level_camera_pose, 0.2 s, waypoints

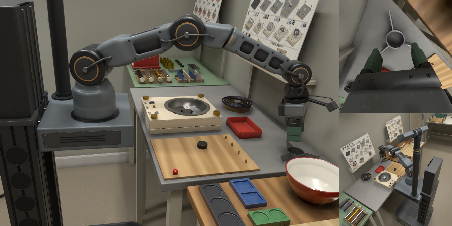R 414 414 849, 17 98 -9, -46 0 -89, 70. Base. Camera 501, 2 40 92, 100 -5 0
R603603462517598491454500411070 B500500500

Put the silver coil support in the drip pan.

R606612461517598491453500412070 B499500500
